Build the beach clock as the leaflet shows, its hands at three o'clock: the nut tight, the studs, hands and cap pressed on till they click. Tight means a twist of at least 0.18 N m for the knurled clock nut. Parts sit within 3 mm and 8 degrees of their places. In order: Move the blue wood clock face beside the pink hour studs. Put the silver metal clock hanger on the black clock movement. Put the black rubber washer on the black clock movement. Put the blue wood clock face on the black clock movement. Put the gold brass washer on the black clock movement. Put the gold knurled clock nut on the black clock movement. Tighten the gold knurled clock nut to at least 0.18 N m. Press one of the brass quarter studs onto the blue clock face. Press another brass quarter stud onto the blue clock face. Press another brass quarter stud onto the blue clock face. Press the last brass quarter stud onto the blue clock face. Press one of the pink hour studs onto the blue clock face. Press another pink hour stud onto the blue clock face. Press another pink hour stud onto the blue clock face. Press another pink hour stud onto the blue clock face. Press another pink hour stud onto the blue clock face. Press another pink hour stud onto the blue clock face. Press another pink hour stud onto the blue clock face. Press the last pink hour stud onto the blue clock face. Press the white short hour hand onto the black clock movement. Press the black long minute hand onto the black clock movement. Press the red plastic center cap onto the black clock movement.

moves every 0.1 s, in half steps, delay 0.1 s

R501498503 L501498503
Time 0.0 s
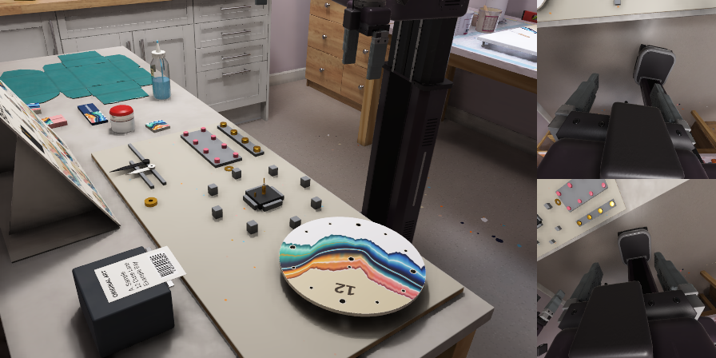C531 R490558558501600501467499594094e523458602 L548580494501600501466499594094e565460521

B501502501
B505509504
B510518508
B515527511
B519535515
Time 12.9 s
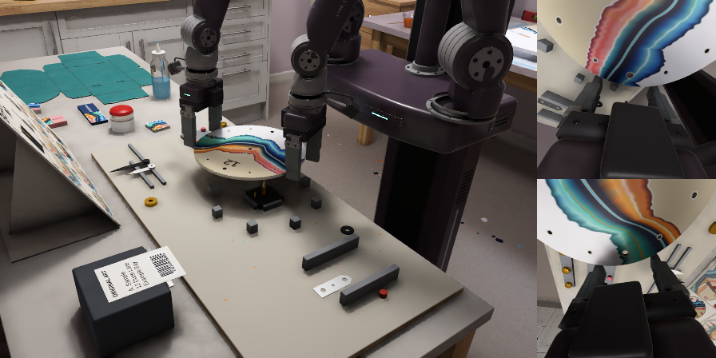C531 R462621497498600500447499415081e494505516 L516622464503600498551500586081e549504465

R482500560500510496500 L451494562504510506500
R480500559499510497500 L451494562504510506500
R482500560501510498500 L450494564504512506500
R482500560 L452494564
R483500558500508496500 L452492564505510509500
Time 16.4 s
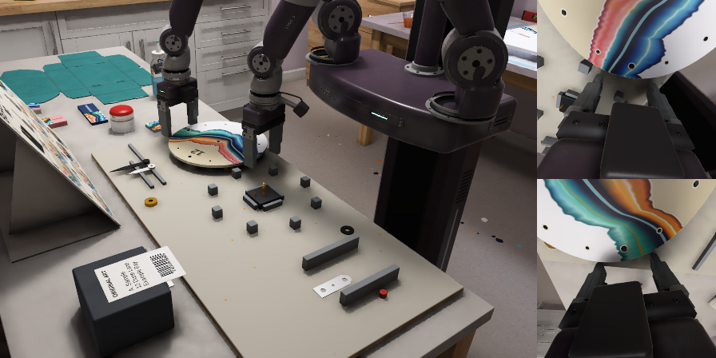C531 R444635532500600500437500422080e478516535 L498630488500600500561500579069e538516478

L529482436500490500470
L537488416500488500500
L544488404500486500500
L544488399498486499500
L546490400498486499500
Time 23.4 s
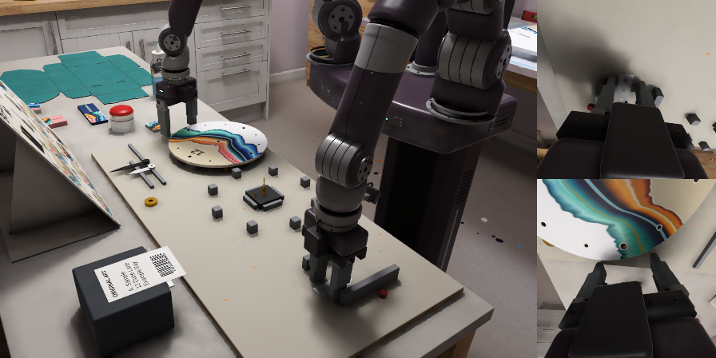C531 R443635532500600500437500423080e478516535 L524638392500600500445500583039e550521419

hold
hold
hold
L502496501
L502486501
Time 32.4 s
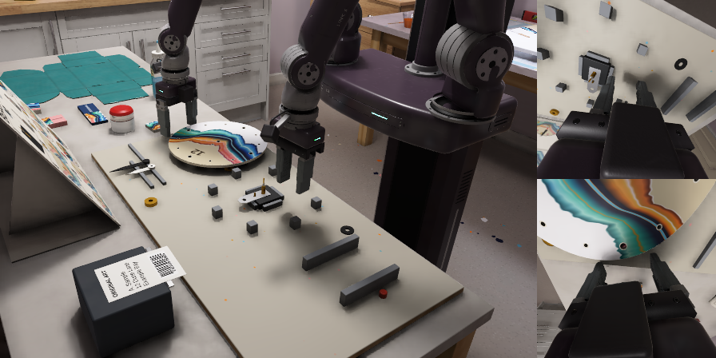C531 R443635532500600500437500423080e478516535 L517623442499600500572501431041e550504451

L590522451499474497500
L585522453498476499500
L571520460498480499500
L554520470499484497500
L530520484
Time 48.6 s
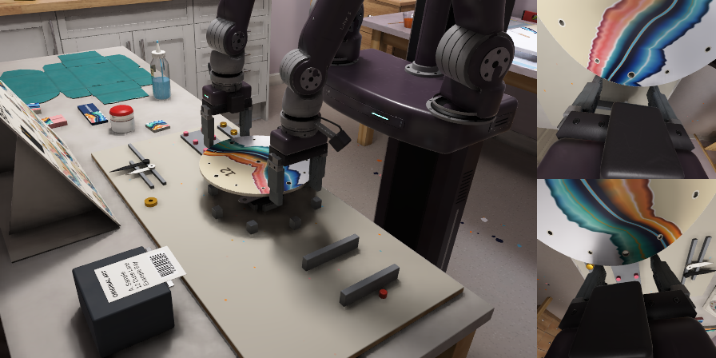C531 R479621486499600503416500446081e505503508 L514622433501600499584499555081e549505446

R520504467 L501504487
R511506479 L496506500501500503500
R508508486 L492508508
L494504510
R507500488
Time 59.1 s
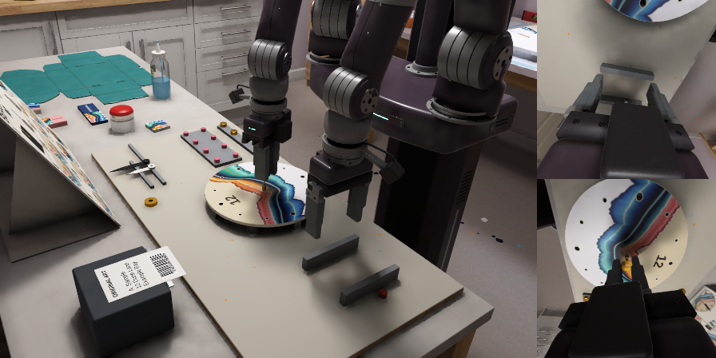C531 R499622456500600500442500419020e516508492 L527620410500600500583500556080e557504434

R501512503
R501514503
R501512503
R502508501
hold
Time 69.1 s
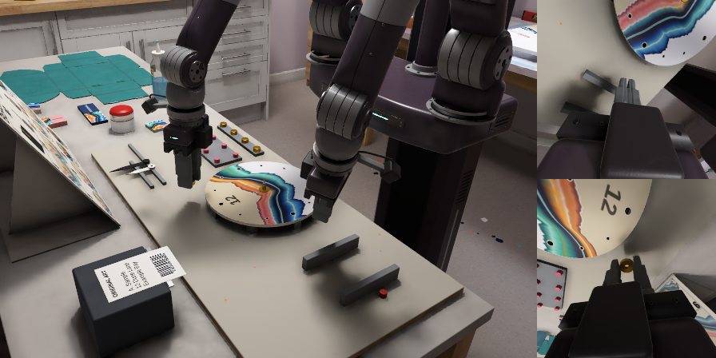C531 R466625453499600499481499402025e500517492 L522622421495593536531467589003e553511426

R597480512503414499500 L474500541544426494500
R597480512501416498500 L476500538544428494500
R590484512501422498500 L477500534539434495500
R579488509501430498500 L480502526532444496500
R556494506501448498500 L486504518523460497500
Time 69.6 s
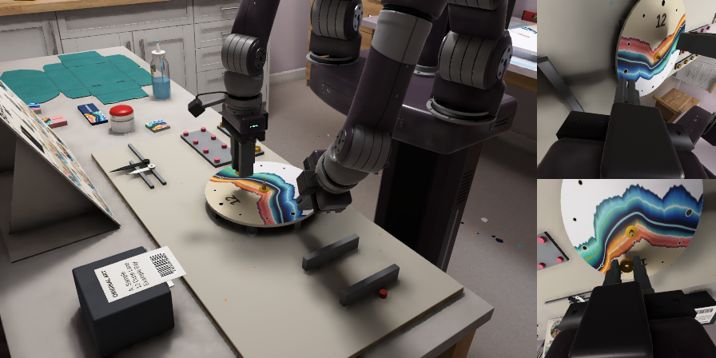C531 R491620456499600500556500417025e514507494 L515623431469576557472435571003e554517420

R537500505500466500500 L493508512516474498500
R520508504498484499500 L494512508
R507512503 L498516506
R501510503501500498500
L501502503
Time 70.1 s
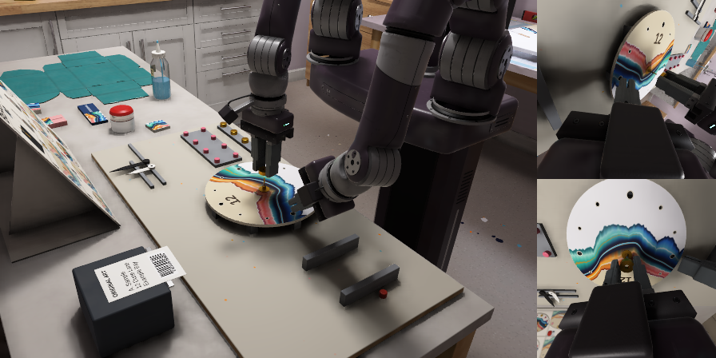C531 R498622457500600500572500431025e516507493 L513626433461571559461429559003e553520418

hold
hold
hold
hold
hold
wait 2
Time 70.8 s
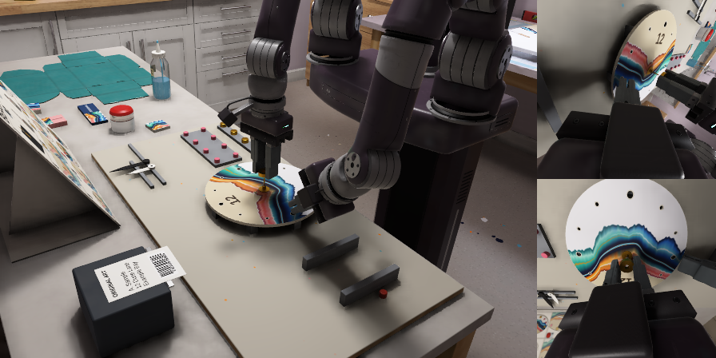C531 R498622457501600500572500431025e516507493 L513626433461571559461429559003e553520418

hold
R502506501 L500504504
R502514501 L498510504
R502516501499500502500 L499512502
R500514500 L499512502
R501508503 L500512504
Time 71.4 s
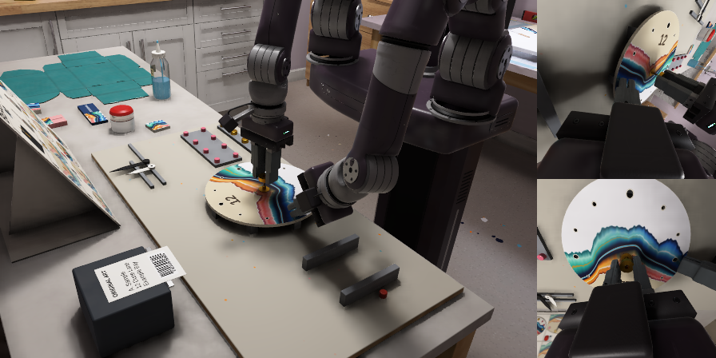C531 R498626456500600500572500431025e515510491 L513629434461571559461429559003e552523417

R501502503 L500510504
L500508504
hold
L500508504
hold
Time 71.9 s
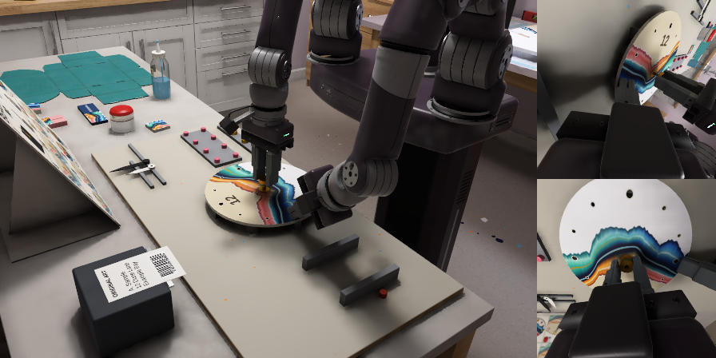C531 R498626456500600500572500431025e515510491 L513630434461570559461429559001e551524417

hold
R499502502
R499508502
R499512502
R499510502
R499508502
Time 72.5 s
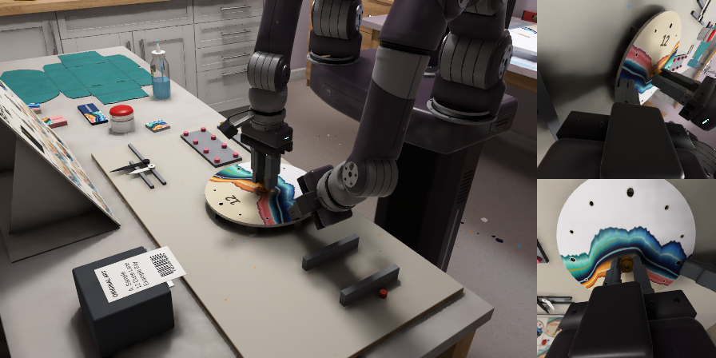C531 R498628456500600500572500431025e514512490 L513630434461570559461429559001e551524417

R501508503
hold
hold
hold
R502504501501544498500 L500506504
R502504501499590497500 L500504504
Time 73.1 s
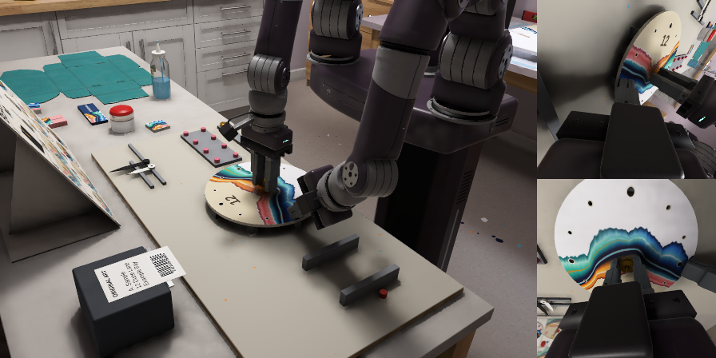C531 R498629456500600500569500427025e514512489 L513630434461570559461429559001e551524417

R502504501498606499500
R500504500501608498500
R500504500501606498500
R500504500498606499500
R500504500498608499500
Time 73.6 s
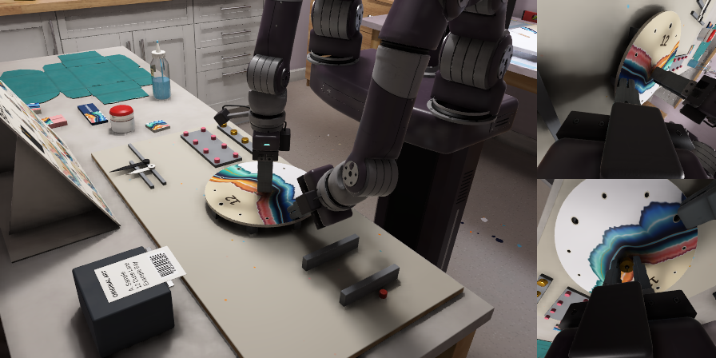C531 R498629456500600500476500403025e514512489 L513629434461570559461429559002e551523417

R500504500499608497500
R500504500499606497500
R499504502501606498500
R499504502501608498500
R499504502499608497500
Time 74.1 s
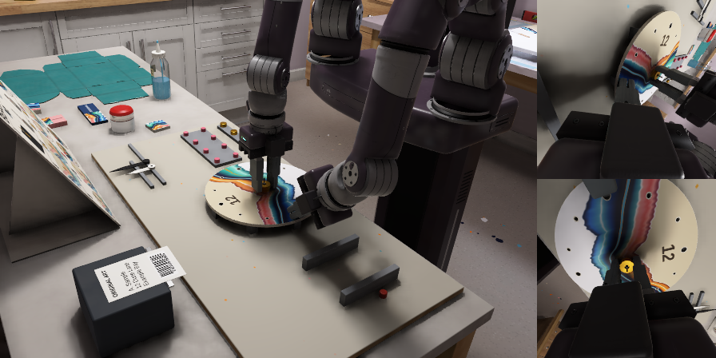C531 R498629456500600500405500470025e514513489 L513629434461571559461429559002e551523417

R499504502498606499500
R499502502500606500500
R499502502499608497500
R499502502499608497500
R499502502499608497500
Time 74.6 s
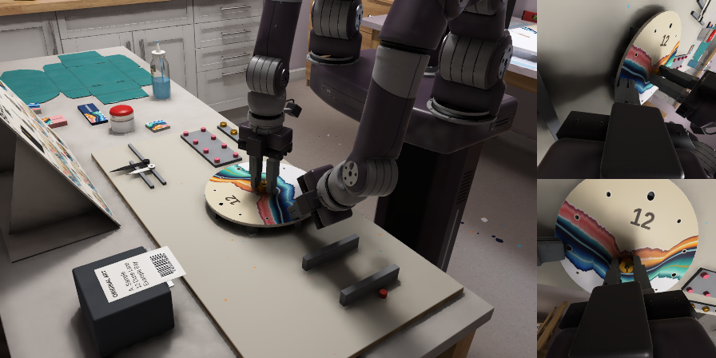C531 R498629456500600500425500566025e514513489 L513629434461571559461429559002e551523417

R498502504498606499500
R500502504498606499500
R500502504498608499500
R501502503499608497500
R501502503499608497500
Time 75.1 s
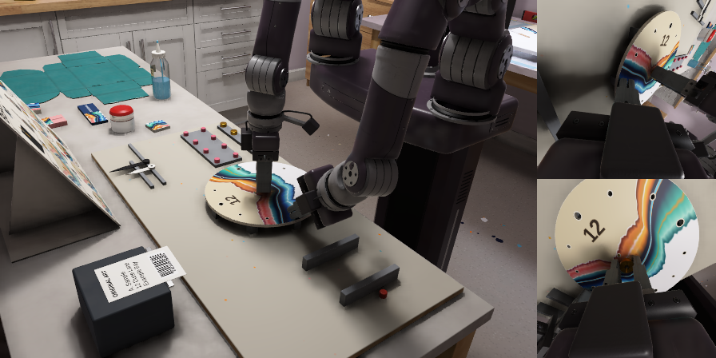C531 R497629456500600500517500599025e514513489 L513629434461570559461429559002e551523417

R501502503498608499500
R501502503500606500500
R501502503501606498500
R501502503498608499500
R501502503498608499500
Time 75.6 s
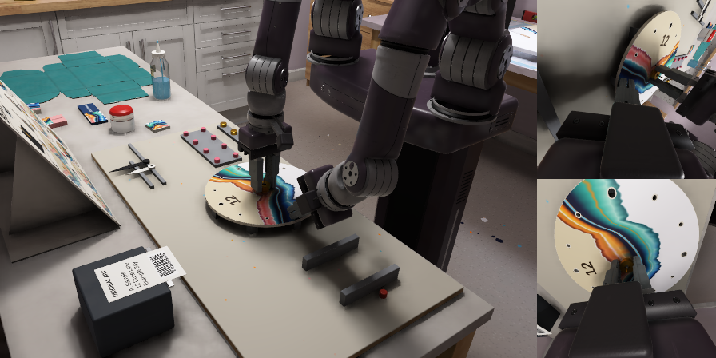C531 R498630456500600500593500537025e514513489 L513629434461571559461429559002e551523417

R501502503499600497500
R501502503500562500500
hold
R501502503500504500500
hold
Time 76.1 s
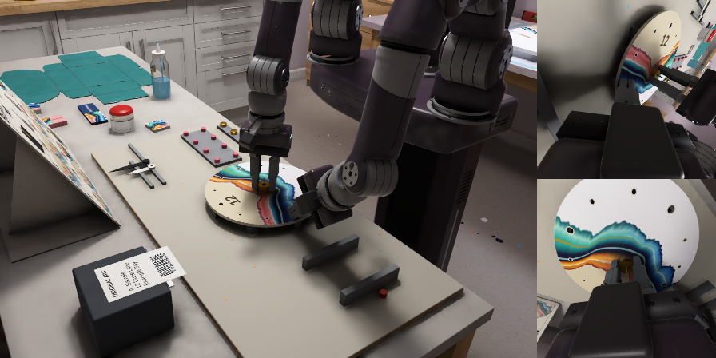C531 R498630456500600500598500480025e514513489 L513629434461570559461429559002e551523417

hold
R501498503
hold
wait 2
R501500503500454500515
R501502503500408500509
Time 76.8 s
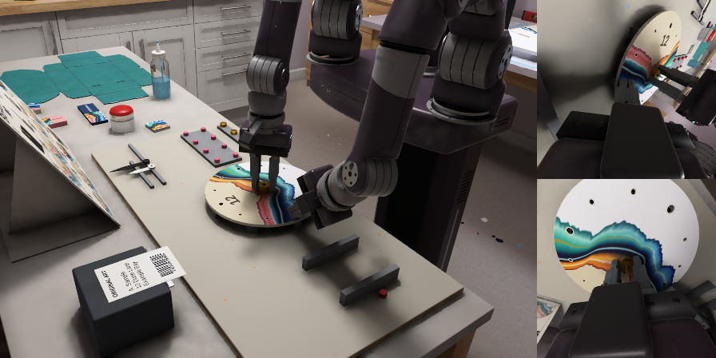C531 R498630457500600500600500494040e514513490 L513629434461570559461429559002e552523417

R500500500500394500500
R500498500499392502500
R499498502499392502500
R499500502501394503500
R499498502502394501500
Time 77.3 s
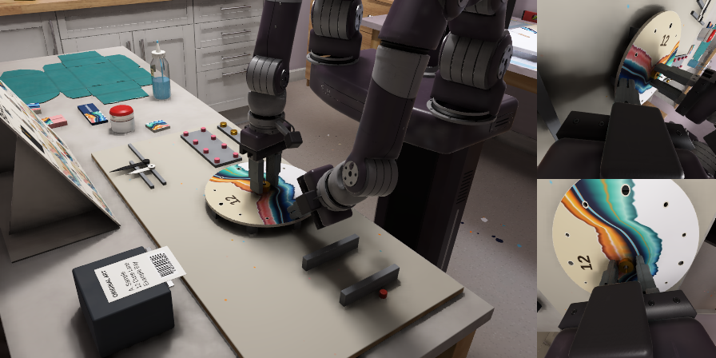C531 R498630456500600500557500582034e514513489 L513629434461571559461429559002e552523417

R501498503500394500500
R501498503500394500500
R501500503499392502500
R500500500499392502500
R500498500502394501500
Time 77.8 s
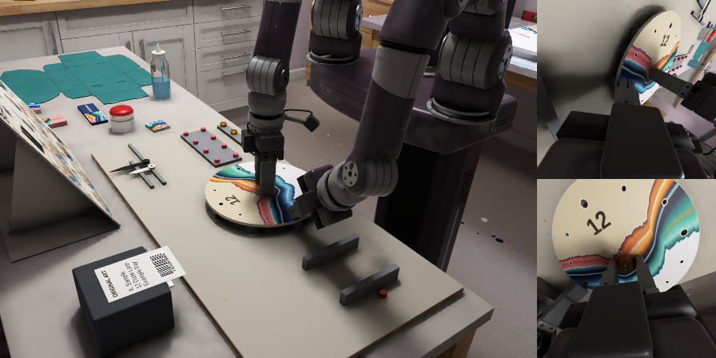C531 R498630456500600499458501591034e514513490 L513629434461570559461429559002e552523417

R499498502502394501500
R501498503499394502500
R501498503499392502500
R499498502501392503500
R499498502502394501500
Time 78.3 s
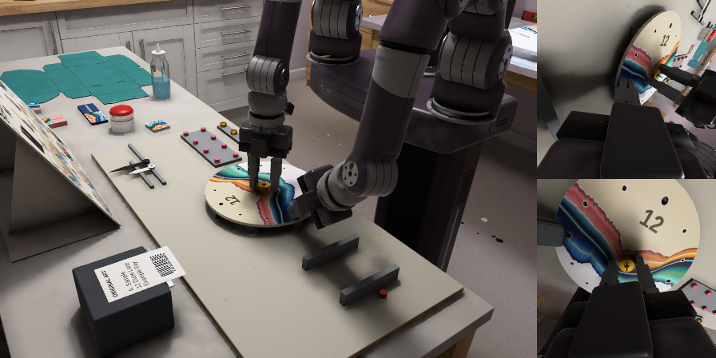C531 R498630456500600500401500511034e514513490 L513629434461570559461429559002e552523417

R502500501500394500500
R500500500499394502500
R499498502499394502500
R501498503499392502500
R501498503501392503500
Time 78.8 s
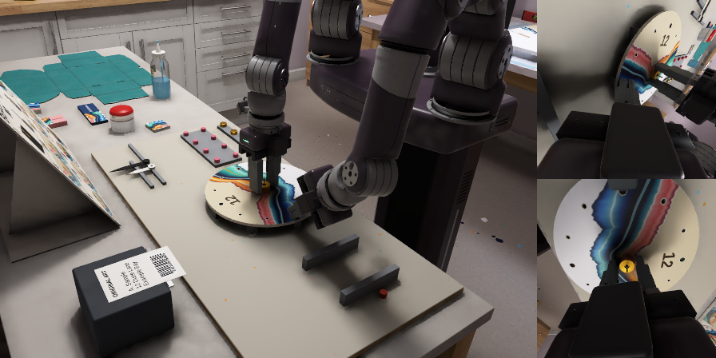C531 R498630456500600499440500420034e514513490 L513629434461570559461429559002e552523417

R499498502501394503500
R499498502500394500500
R501498503500394500500
R502498501499392502500
R500500500499392502500
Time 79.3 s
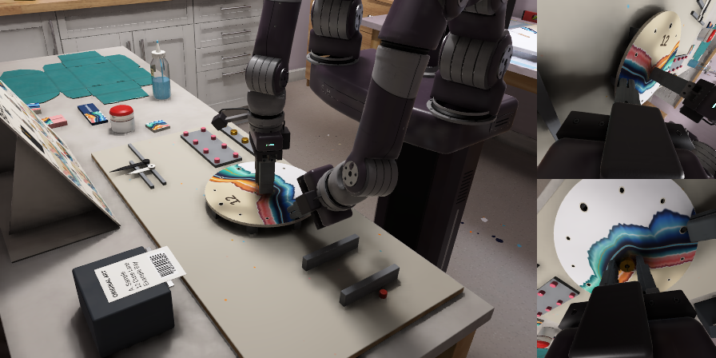C531 R498629456500600500538500407034e514513490 L513629434461570559461429559002e552523417

R499500502499408502485
R499498502500486500500
R501498503500568500500
R501498503500602500500
R501498503499608497500
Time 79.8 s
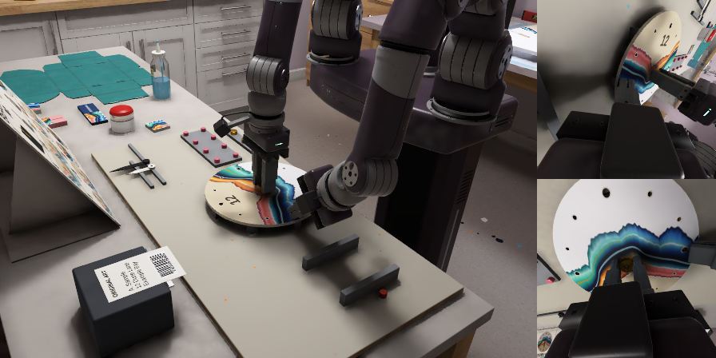C531 R498630456500600500531500405025e514513490 L513629434461570559461429559002e552523417

R501498503499608497500
R499498502501606498500
R499498502500606500500
R501498503500608500500
R501498503499608497500
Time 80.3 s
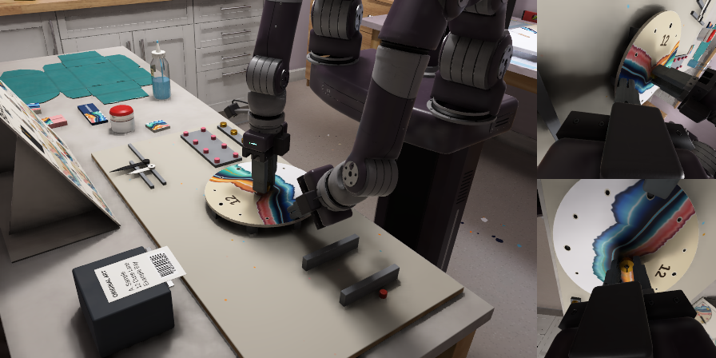C531 R498630456500600500434500425025e514513490 L513629434461570559461429559002e552523417

R501498503499606497500
R501498503501606498500
R501498503501608498500
R501498503499608497500
R501498503499606497500
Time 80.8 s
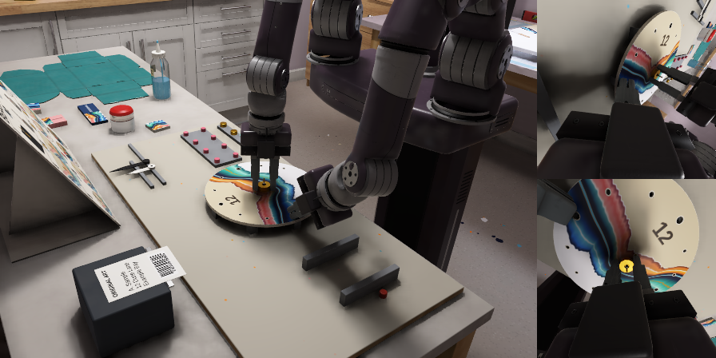C531 R498630456500600500402500519025e514513490 L513629434461570559461429559002e552523417

R501498503499606497500
R501498503501608498500
R501498503501608498500
R501498503498606499500
R501498503498608499500
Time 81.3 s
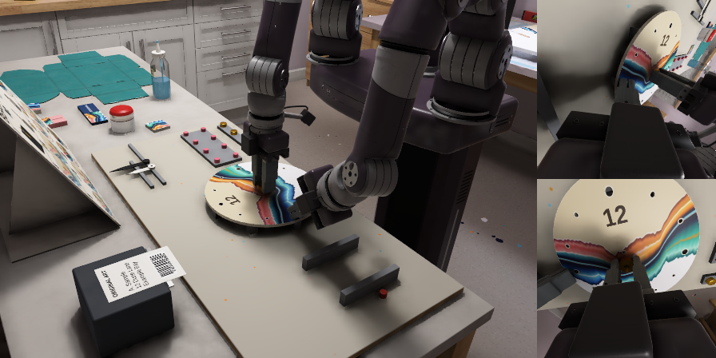C531 R498630456500600500465500594025e514513490 L513629434461570559461429559002e552523417

R501498503499608497500
R501498503499606497500
R501498503500606500500
R501498503500608500500
R501498503498608499500
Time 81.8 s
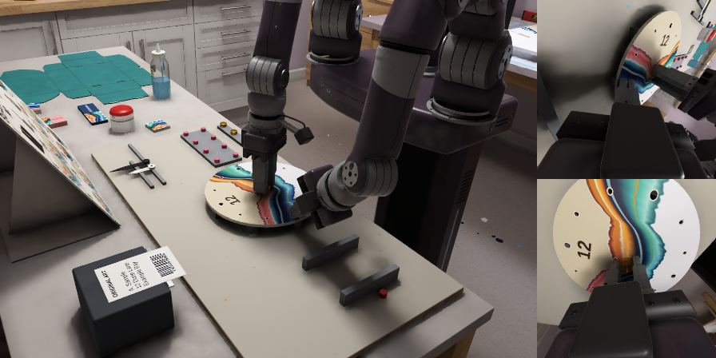C531 R498630456500600500563500577025e514513490 L513629434461570559461429559002e552523417

R501498503499608497500
R501498503499606497500
R501498503500606500500
R501498503500600500500
R501498503501562498500
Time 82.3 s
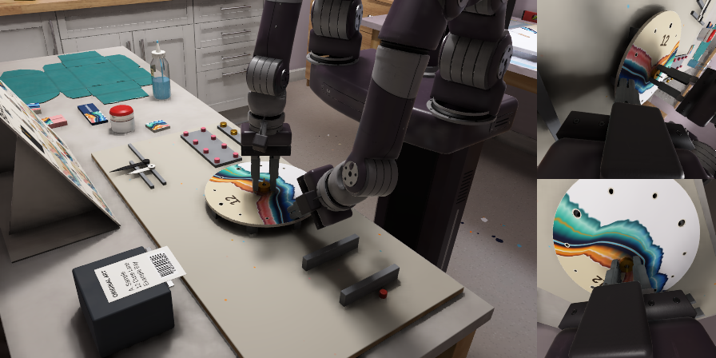C531 R498630456500600500599500488024e514513490 L513629434461570559461429559002e552523417

hold
R501498503500504500500
hold
hold
R501498503500452500514
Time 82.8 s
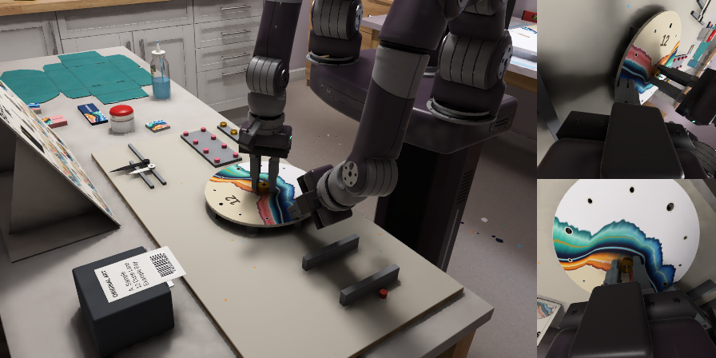C531 R498630456500600500598500478024e514513490 L513629434461570559461429559002e552523417

R501498503500406500510
R500498500499394502500
R500500500499394502500
R499500502500392500500
R499498502500392500500
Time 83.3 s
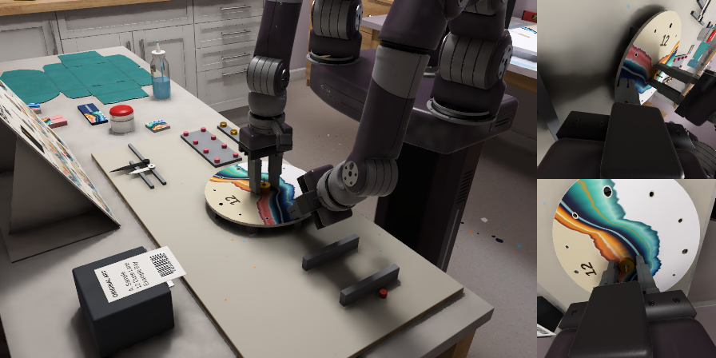C531 R498630456500600500573500569034e514513490 L513629434461570559461429559002e552523417

R499498502499394502500
R501498503501394503500
R501498503501392503500
R500500500500392500500
R499500502500394500500
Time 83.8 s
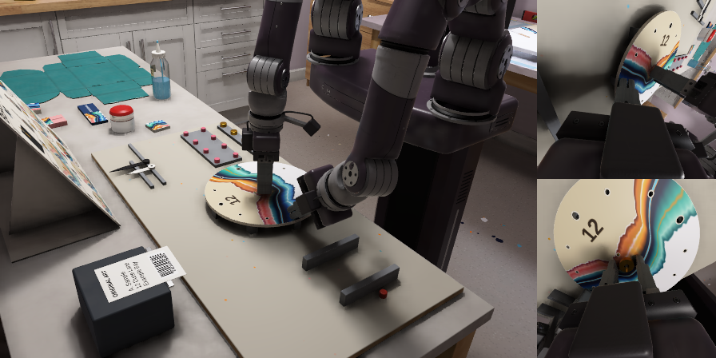C531 R498630456500600500478500598034e514513490 L513629434461570559461429559002e551523417

R501498503501394503500
R501498503501392503500
R501498503500392500500
R499500502500394500500
R499500502501394503500
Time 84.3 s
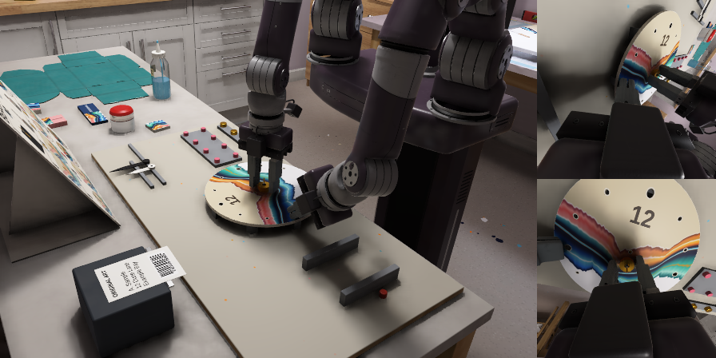C531 R498630456500600499405501531034e514513490 L513629434461570559461429559002e551523417

R501498503501392503500
R502498501500392500500
R500498500500392500500
R499500502499394502500
R501500503499394502500
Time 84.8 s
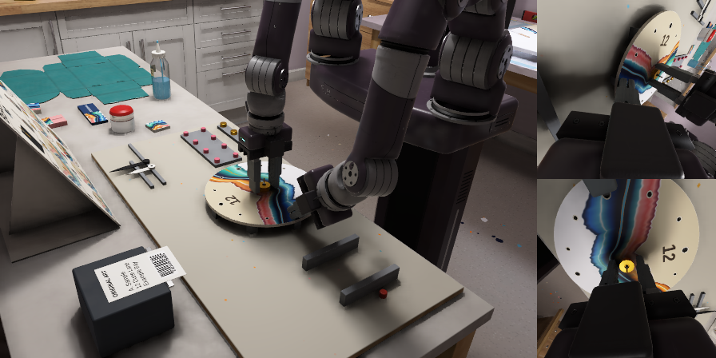C531 R498630456501600500425500434034e514513490 L513629434461570559461429559002e551523417

R501498503501392503500
R499498502501392503500
R499498502499394502500
R501498503500394500500
R501500503500392500500
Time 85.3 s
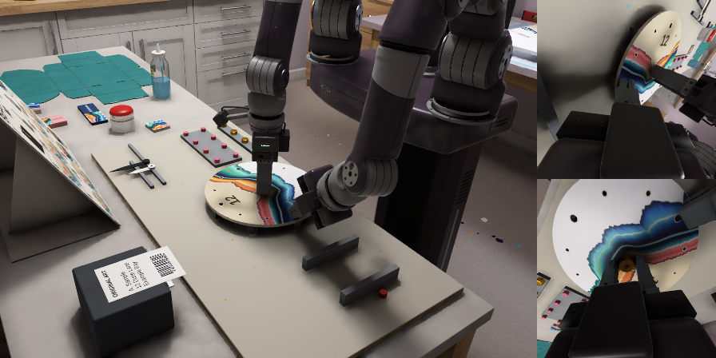C531 R498630456500600500518500402034e514513490 L513629434461570559461429559002e551523417

R499500502499392502500
R499498502499408502485
R501498503500486500500
R502500501500566500500
R499500502498602499500
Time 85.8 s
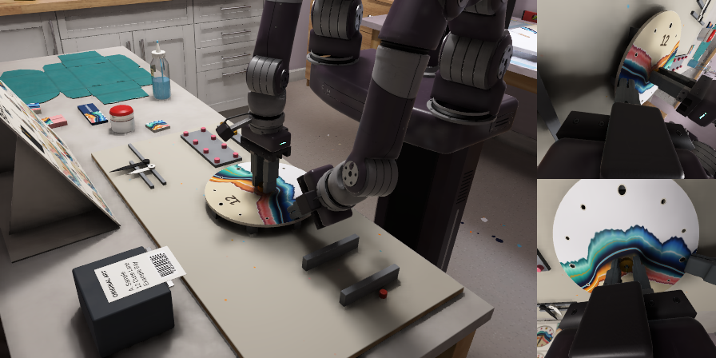C531 R498630456500600500551500414024e515513490 L513629434461570559461429559002e551523417

R499500502499608497500
R501500503499608497495
R501500503500608500500
R501500503501608498500
R501500503499608497500
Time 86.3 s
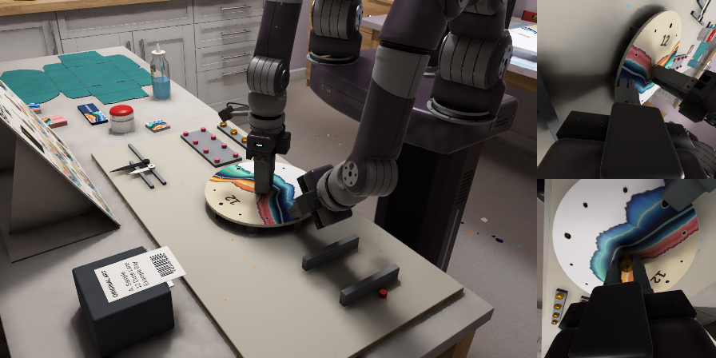C531 R498630456500600500451500413024e514513490 L513629434461570559461429559002e551523417

R501500503499606497500
R501500503501606498500
R501500503501608498500
R501500503499608497500
R501500503499606497500
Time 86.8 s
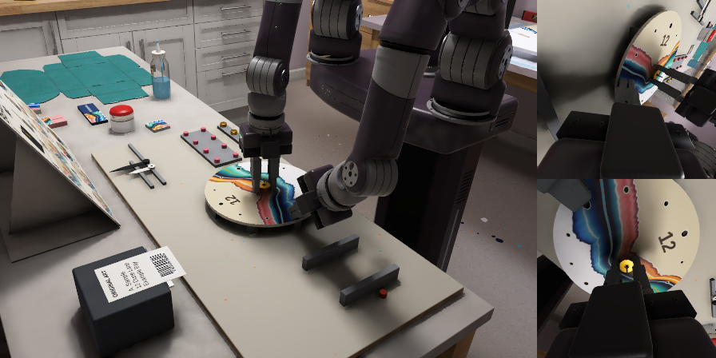C531 R498630456500600500400500497024e514513490 L513629434461570559461429559002e551523417

R501500503501606498500
R501500503501608498500
R501500503499608497500
R501500503499606497500
R501500503499608497500
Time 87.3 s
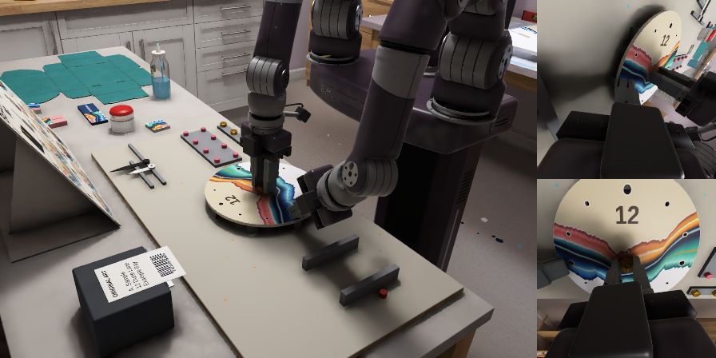C531 R498630456500600500446500584024e514514490 L513629434461570559461429559002e551523417

R501500503499608497500
R501500503498606499500
R501500503498606499500
R501500503499608497500
R501500503499608497500
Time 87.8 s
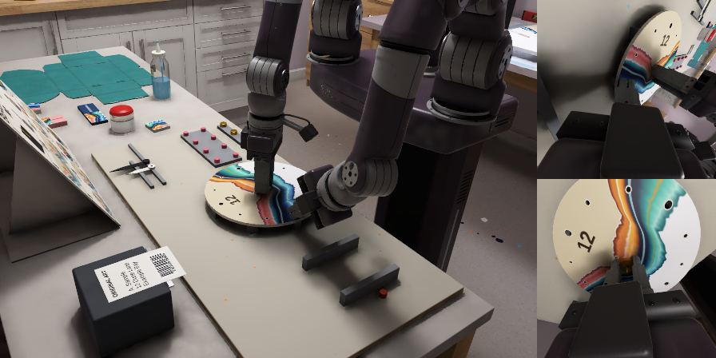C531 R498630456500600500545500589024e514514490 L513629434461570559461429559002e551523417

R501500503498606499500
R502500501500606500500
R502500501500608500500
R501500503498608499500
R501500503499600497500
